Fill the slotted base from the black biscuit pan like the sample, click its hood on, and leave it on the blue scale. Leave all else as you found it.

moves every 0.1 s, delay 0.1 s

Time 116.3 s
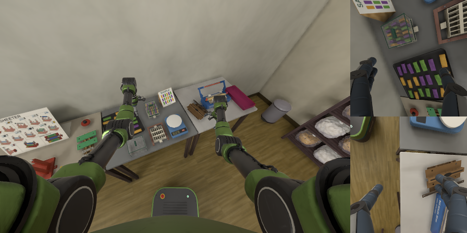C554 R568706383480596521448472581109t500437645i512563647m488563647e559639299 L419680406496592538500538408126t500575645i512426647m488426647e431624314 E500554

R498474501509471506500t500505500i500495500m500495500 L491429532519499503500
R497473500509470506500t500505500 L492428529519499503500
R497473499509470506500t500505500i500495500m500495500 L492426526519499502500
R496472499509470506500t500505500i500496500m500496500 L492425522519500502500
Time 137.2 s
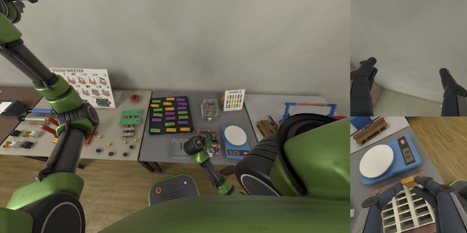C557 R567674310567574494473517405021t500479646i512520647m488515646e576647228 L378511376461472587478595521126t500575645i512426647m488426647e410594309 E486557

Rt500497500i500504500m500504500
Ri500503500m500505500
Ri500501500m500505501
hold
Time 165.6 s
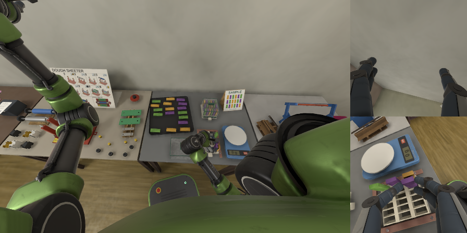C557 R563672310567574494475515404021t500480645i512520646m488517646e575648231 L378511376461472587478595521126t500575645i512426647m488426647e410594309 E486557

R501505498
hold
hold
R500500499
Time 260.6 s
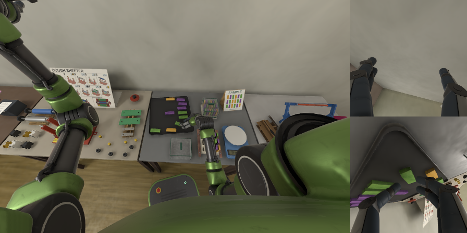C557 R518681355436573522448480417031t500475645i512524647m488523646e556653245 L378511376461472587478595521126t500575645i512426647m488426647e410594309 E486557

R505497498503498507500
hold
R501499499501499502500
hold
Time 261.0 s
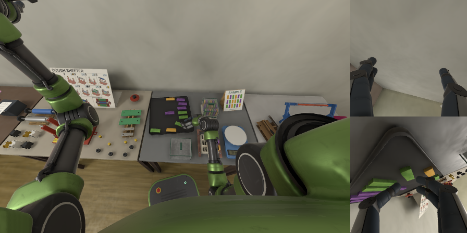C557 R520680355429567523452478415031t500475645i512524647m488523646e555653242 L378511376461472587478595521126t500575645i512426647m488426647e410594309 E486557

hold
hold
R500503499500501500500
R499506499
R498511499500502500500
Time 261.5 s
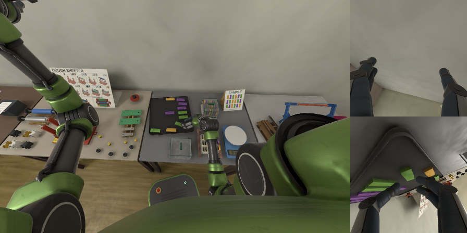C557 R520681355429567523452478415031t500475645i512524647m488523646e555653242 L378511376461472587478595521126t500575645i512426647m488426647e410594309 E486557

R498515499
R499516499
R500514499t500504500i500496500m500496500
R500510499t500505500i500495500m500495500
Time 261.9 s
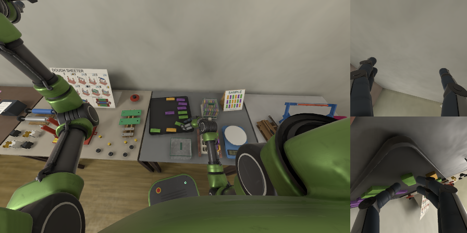C557 R519685355430567524451478416031t500475645i512523647m488523646e555653241 L378511376461472587478595521126t500575645i512426647m488426647e410594309 E486557

R500506499i500495500
Rt500501500i500499500m500499500
Rt500503499i500497499m500498499
Rt500506498i500494498m500496499
hold
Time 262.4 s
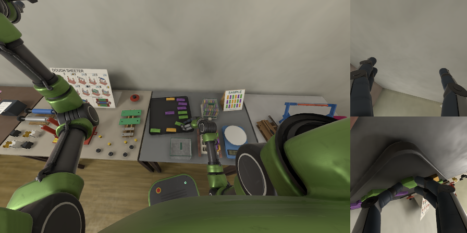C557 R519687355429567524451479416022t500480645i512520647m488518646e555653241 L378511376461472587478595521126t500575645i512426647m488426647e410594309 E486557

Rt500506498i500493498m500496499
hold
R500499498
R500495499
R500489498499499496500t500505499
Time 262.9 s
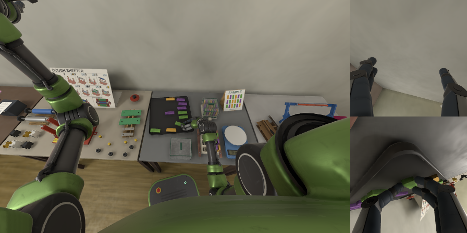C557 R519687355429567524451478416019t500481644i512520647m488514645e555653241 L378511376461472587478595521126t500575645i512426647m488426647e410594309 E486557

R502482498498498490500t500503500i500494499m500502501
R505477496496496482500t500501500i500496499m500503501
R509475493494495476500
R515474489492494470500t500502499i500495498m500501500
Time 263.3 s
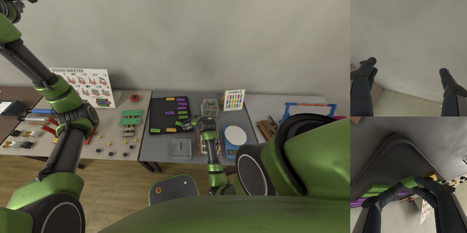C557 R520683354436574521451481415020t500481645i512520647m488515646e556653243 L378511376461472587478595521126t500575645i512426647m488426647e410594309 E486557

R520474484492494467500t500504499
R525474480491493464500i500494499m500499500
R529475477491493463500t500505499i500494499
R533476476490493463500t500506498i500493498m500498499
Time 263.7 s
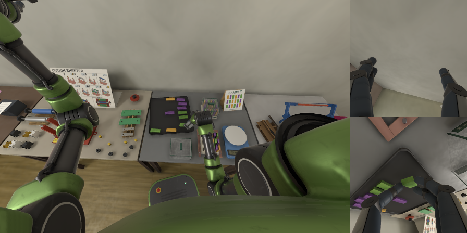C557 R524679348465593511451492413021t500481645i512520647m488516646e553657248 L376514375461472588478595521126t500575645i512426647m488426647e408598308 E486557

R535479474490493463500i500492497m500498499
R535483474490493463500i500491497m500498499
R535486474490492463500
R534490476490492463500
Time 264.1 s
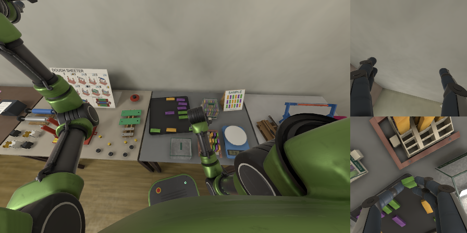C557 R538668342506600499458502409019t500481645i512520647m488514645e555654255 L378511376461472587478595521126t500575645i512426647m488426647e410594309 E486557

R532494479490493464500
R528498483491494467500
R523501487493494471500t500503500i500493498m500501501
R517504491494495477500t500501500i500494498m500502501
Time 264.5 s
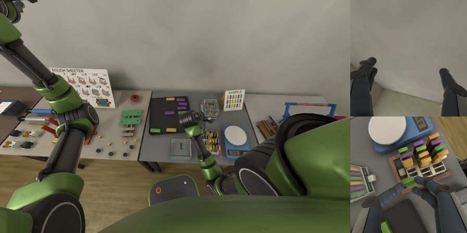C557 R550665334546588491467508406019t500481645i512520647m488514645e556654254 L378511376461472587478595521126t500575645i512426647m488426647e410594309 E486557

R513505494496496483500m500502501
R509505496497498489500i500495499
R506503498
R503502499
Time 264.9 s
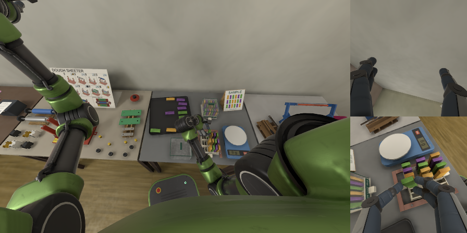C557 R555666332565575489474509404021t500480645i512520646m488515646e558654252 L378511376461472587478595521126t500575645i512426647m488426647e410594309 E486557

hold
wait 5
R500500499
R501502499
R501504499
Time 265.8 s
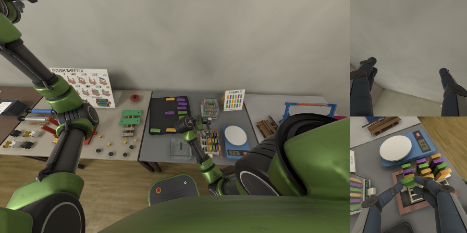C557 R556667332567574489474509404021t500480645i512520647m488516646e558654251 L378511376461472587478595521126t500575645i512426647m488426647e410594309 E486557

R501506499
R500506499501500500500
R500506498502500500500
R500506497503500500500
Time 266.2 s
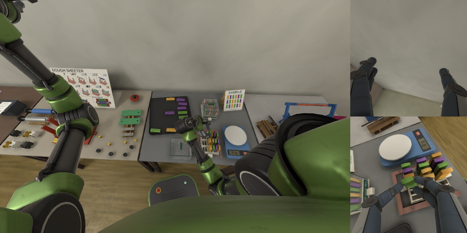C557 R556669332567574489474509404021t500480645i512520647m488516646e558654251 L378511376461472587478595521126t500575645i512426647m488426647e410594309 E486557

R501506497503500500500
R501506497503500500500
R501506497503500500500
R500506497504500500500
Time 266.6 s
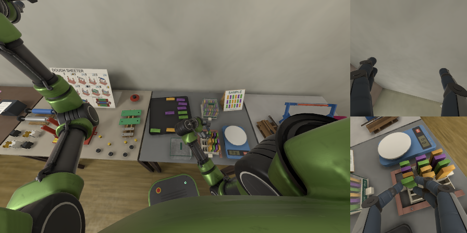C557 R556671331567574491474512404021t500480645i512520647m488516646e559654249 L378511376461472587478595521126t500575645i512426647m488426647e410594309 E486557

R500506497
R500506497503500500500
R501505498
hold
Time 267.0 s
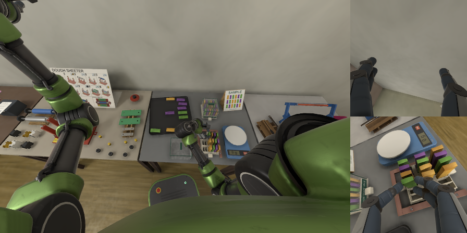C557 R556673331567574494474516405021t500480645i512520647m488516646e561653247 L378511376461472587478595521126t500575645i512426647m488426647e410594309 E486557

hold
hold
hold
Rt500501500i500497499
Rt500501500i500499500
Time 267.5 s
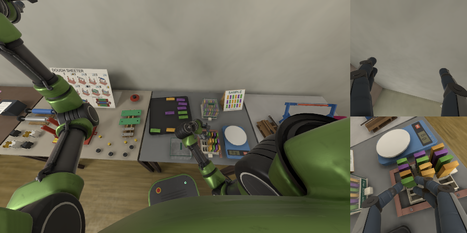C557 R556674331567574495474516405021t500480645i512520647m488516646e561653246 L378511376461472587478595521126t500575645i512426647m488426647e410594309 E486557

Rt500498500i500502500m500502500
Rt500497500i500503500m500503500
Rt500496500i500504500m500504500
Rt500498500i500502500m500504500
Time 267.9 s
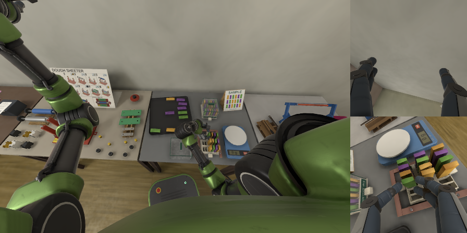C557 R556674331567574495474516405025t500478646i512522647m488518646e561653247 L378511376461472587478595521126t500575645i512426647m488426647e410594309 E486557

Rt500499500m500504501
hold
R499497499m500502501
R495494498m500502500
R491488500500500503500
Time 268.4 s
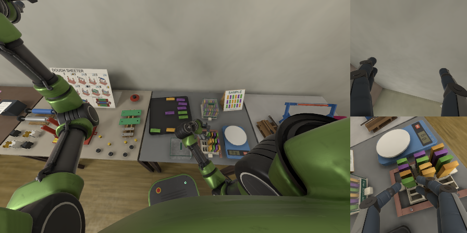C557 R556674331567574495474516405030t500476646i512524647m488522647e561653247 L378511376461472587478595521126t500575645i512426647m488426647e410594309 E486557

R488483503500499509500
R484481510500499517500
R478483518500498525500
R470486528500498531500t500499500
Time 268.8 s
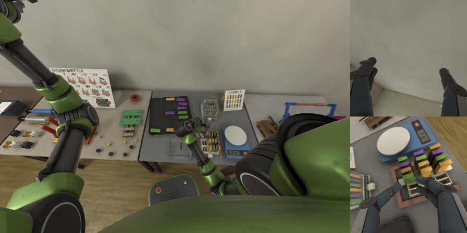C557 R552669332560579495474514405030t500476646i512524647m488523647e559654249 L378511376461472587478595521126t500575645i512426647m488426647e410594309 E486557

R462490538499497535500
R455494547499497537500
R450499554499497538500
R447503557500497538500
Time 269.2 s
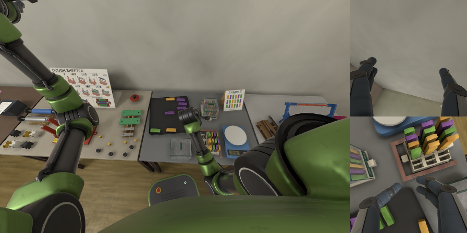C557 R539666343527596495473503404031t500475646i512524647m488523647e553654260 L378511376461472587478595521126t500575645i512426647m488426647e410594309 E486557

R446507559500498538500
R447510559500498538500
R449513558500498539500
R453516554500498539500
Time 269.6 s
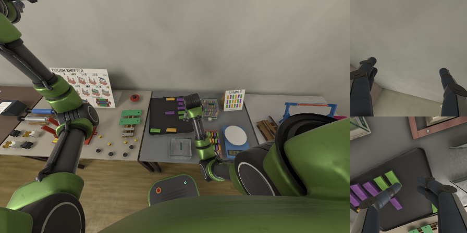C557 R518672361485599494477491403031t500475646i512524647m488523647e546656274 L376514375461472588478595521126t500575645i512426647m488426647e408598308 E486557

R459518548500498538500
R467519538500498535500
R476519528500498530500
R484517519500499524500
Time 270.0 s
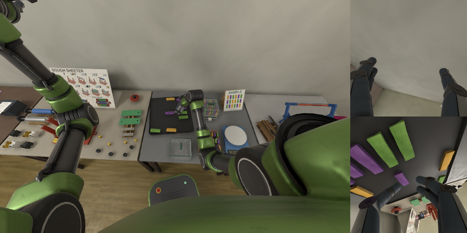C557 R503677377446584492486481403031t500475646i512524647m488523647e546653284 L376514375461472588478595521126t500575645i512426647m488426647e408598308 E486557

R491515511500500518500
R496512505500500512500
hold
hold
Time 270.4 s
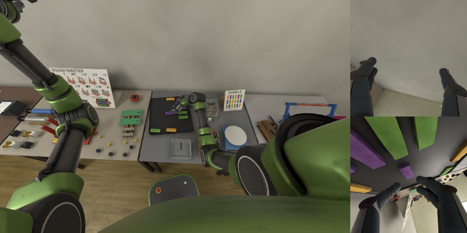C557 R498682383428569490492478403031t500475646i512524647m488523647e548652286 L376514375461472588478595521126t500575645i512426647m488426647e408598308 E486557

R500501499
hold
hold
hold
R500502499
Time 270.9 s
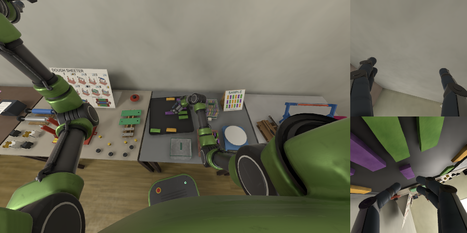C557 R498683383426567491493478403031t500475646i512524647m488523647e548652286 L376514375461472588478595521126t500575645i512426647m488426647e408598308 E486557

R500506498
R500512498
R500517497
R501518498
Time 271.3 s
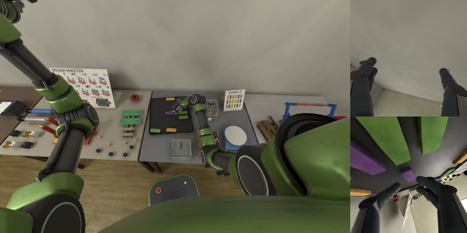C557 R498685383426567490493478403031t500475646i512524647m488523647e548653285 L376514375461472588478595521126t500575645i512426647m488426647e408598308 E486557

R501515498t500505500i500495500m500496500
R501511499i500494500m500495500
R500507499t500505500i500494500m500495500
Rt500502499i500498499m500499500
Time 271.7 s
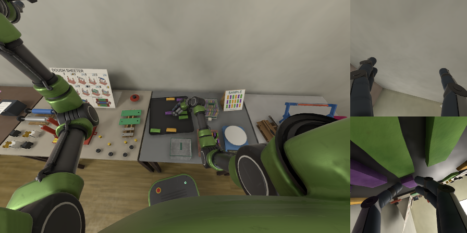C557 R498690383426567491493478403024t500479646i512520647m488520647e548653285 L376514375461472588478595521126t500575645i512426647m488426647e408598308 E486557

Rt500504498i500495498m500498499
R500503498500500500500t500507497i500493497m500496498
Rt500506498
Ri500493498
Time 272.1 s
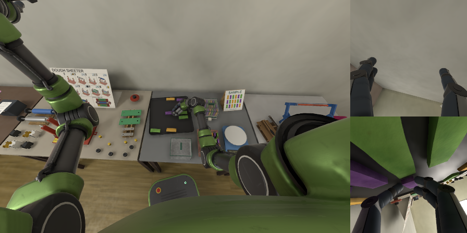C557 R498691383426567491493479403020t500481644i512520647m488516645e548653285 L376514375461472588478595521126t500575645i512426647m488426647e408598308 E486557

Ri500492498m500499500
R501499498
R500494499
R502488497500500498500
R504480492500500495500t500504499i500493498m500501500
R510476482500500489500t500501501i500495499m500502501
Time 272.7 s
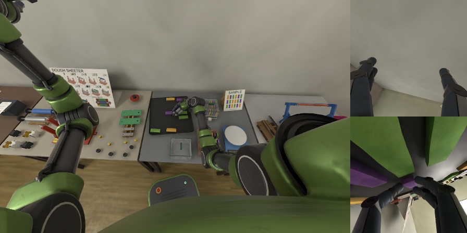C557 R498689383426567491492478403019t500481644i512520647m488515645e548653284 L376514375461472588478595521126t500575645i512426647m488426647e408598308 E486557

R515475472500501482500t500500501m500503501
R522475461500501474500t500502500m500502501
R528476451499501469500t500504499m500501500
R533476442499501466500t500505498i500495498m500499499
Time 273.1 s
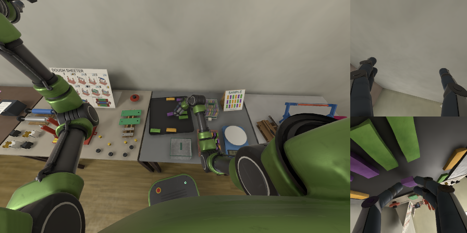C557 R502682375439579491488480403022t500479646i512520647m488517646e548654279 L376514375461472588478595521126t500575645i512426647m488426647e408598308 E486557

R537478437499501465500t500506498i500494498m500498499
R539480434499501466500i500493498
R540482432499501467500i500492498m500498500
R541484432499501467500t500506498
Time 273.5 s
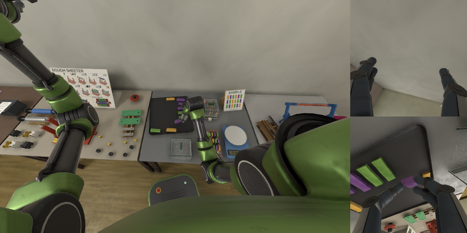C557 R514675355474596492480487403020t500481645i512520647m488516645e548657268 L376514375461472588478595521126t500575645i512426647m488426647e408598308 E486557

R541486432498501466500
R542488433498501466500
R542491434498501465500
R540494439499501464500i500491497m500499500
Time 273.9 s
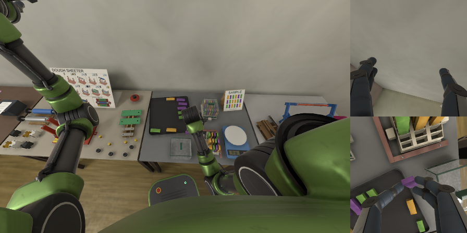C557 R531667335511599492475494403019t500481645i512521647m488515645e555654256 L378511376461472587478595521126t500575645i512426647m488426647e410594309 E486557

R536497446499501465500
R531499456499501467500
R525502467499501472500
R520504478499501478500
